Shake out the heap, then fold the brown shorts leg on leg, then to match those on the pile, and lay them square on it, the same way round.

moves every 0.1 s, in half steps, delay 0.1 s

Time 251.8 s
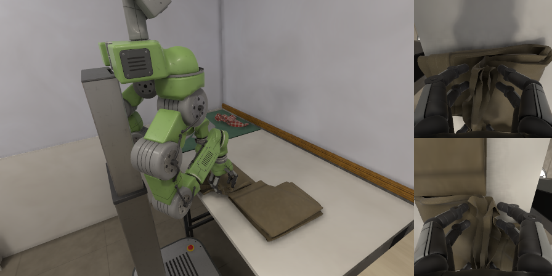C526 R514660447508600505412509454051t518467647i518534646m482533646r482466646e470615380 L495660490508600504588491546051t518533647i518467647m482467647r482534647e415613489

R496496499494500513500 L496496497494500513500
R496496497494500513500 L494496497494500513500
R494496497494500513500 L494496497494500513500
R492498497495500511500 L491498495493500511500
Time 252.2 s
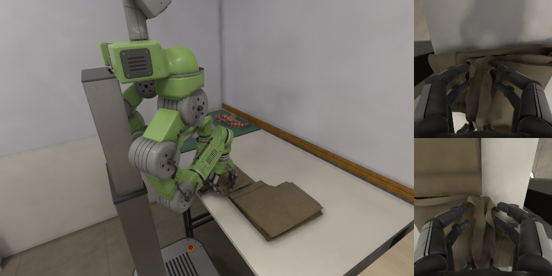C526 R513659446498600500412498453051t518467647i518534646m482533646r482467646e472613384 L493659490498600499588502547050t518533647i518467647m482467647r482534647e419612489

R489500493495500509500 L489498493495500507500
R483500490 L481500490499500504500
R474500487 L472502487
R470502484 L468502484
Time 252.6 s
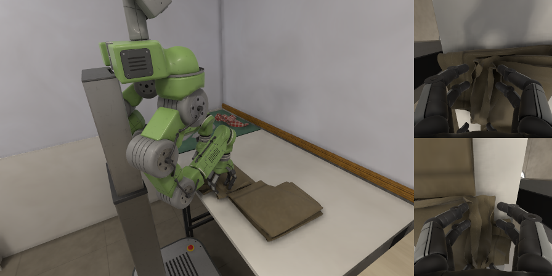C526 R510659445492600496412491453051t518467647i518534646m482533646r482467646e472611385 L491659488492600496588509546050t518533647i518467647m482467647r482534647e420610488

R470502484 L467502482
R470502484 L467502482
R470502486 L470500484
R472500486 L470502484
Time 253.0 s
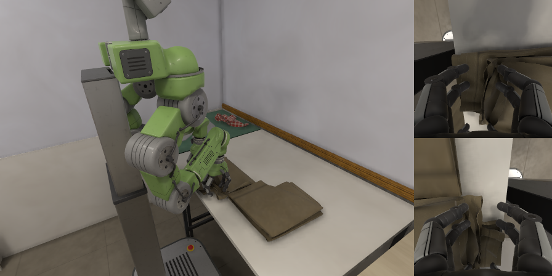C526 R504659442492600496412492454051t518467647i518534646m482533646r482467646e470610379 L484659485493600496588508546050t518533647i518467647m482467647r482534647e413610490

R472500486 L470502486
R478500489 L474500487
R485500492 L483500490
R491498495502500498500 L491498495500500498500
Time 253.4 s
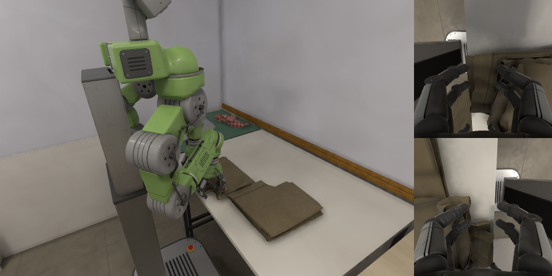C526 R498659438493600496412492453051t518467647i518534646m482533646r482467646e469608372 L477659481493600496588508546050t518533647i518467647m482467647r482534647e407609493

R496494499503500494500 L496494499503500494500
R500488500505500491500 L500488500505500491500
R502484500505500491500 L500484500505500491500
R500478500505500491500 L502478500505500489500
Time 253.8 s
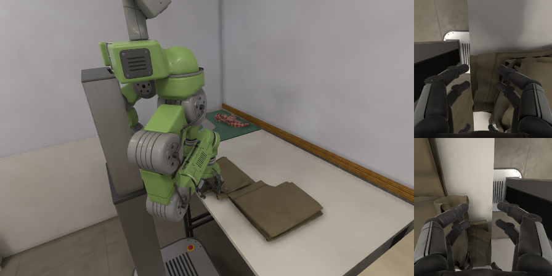C526 R497658438497600499412497453051t518467647i518534646m482533646r482467646e470608369 L476658480497600498588504546050t518533647i518467647m482467647r482534647e404609495

R500474502505500491500e505494489 L502474502505500489500e497524510
R504472501505500489500 L502474504505500491500
R504474503503500492500 L506474501503500494500
R502484502501500496500 L504484501
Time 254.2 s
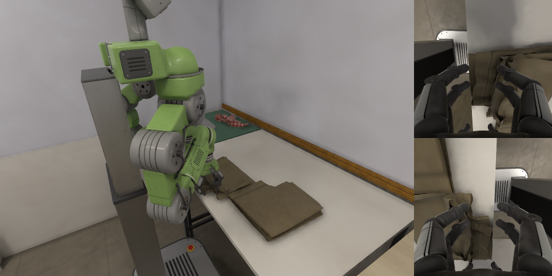C526 R497653438504600503412505453051t518467647i518534646m482533646r482467646e472607365 L477653481505600502588495546050t518533647i518467647m482467647r482534647e402612498

hold
L500500500502500500500
hold
hold
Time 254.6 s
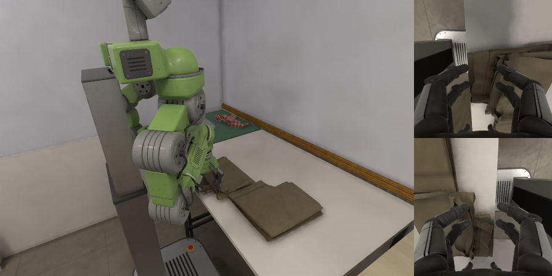C526 R498651438506600503412507453051t518467647i518534646m482533646r482467646e472607365 L477651481506600503588493546050t518533647i518467647m482467647r482534647e403611498

hold
hold
R502502502
hold
R502500502
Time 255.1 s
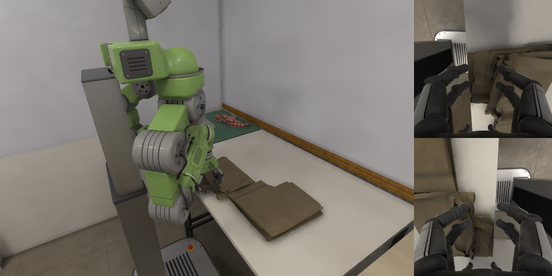C526 R498651439506600503412507453051t518467647i518534646m482533646r482467646e472607365 L477650481506600503588493546050t518533647i518467647m482467647r482534647e403611498

hold
Re505538507
Re505540507
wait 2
R508496501500512500500t500494500i500506500m500506500r500494500 L505496505498500500500t500505500i500495500m500495500r500504500
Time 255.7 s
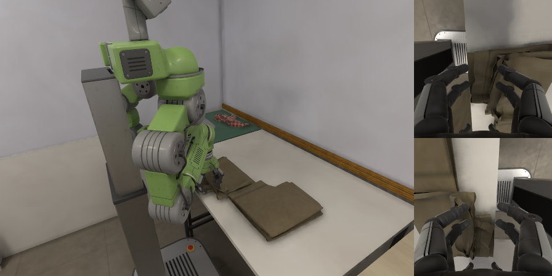C526 R498651439506600503412507453051t518467647i518534646m482533646r482467646e472607366 L477651481506600503588493546050t518533647i518467647m482467647r482534647e403611498

R514494502502524502500t500492500i500507500m500508500r500492500 L509494509
R517492504502528504500 L513492510498500500500r500504500
R517492506501528504500r500497500 L513492510
R519492506501530504500 L513492510498500500500
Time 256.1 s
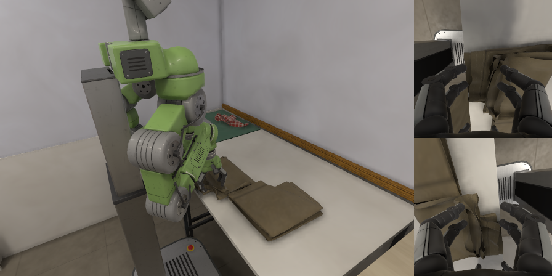C526 R501650439505600504406506467064t518460647i518539646m482539646r482460646e470607368 L479649482506600502588494546059t518538647i518463647m482463647r482537647e404611495

R519490506500530502500i500501500 L514492512498500502500
R519490506500530502500 L514492512498500502500
R521492505501532504500 L515492510498500500500
R521492505501534504500 L515492510498500500500
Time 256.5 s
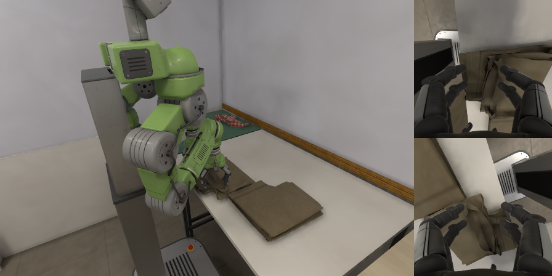C526 R505648440503600503401503489066t518459647i518540646m482540646r482459646e469606373 L482648485504600500588496546060t518538647i518462647m482462647r482538647e407610492

R519492508502534502500 L516492512496500501500
R519494508502532504500 L516494512
R521494505501534504500 L516494512498500500500
R521494507500534502500 L516494512
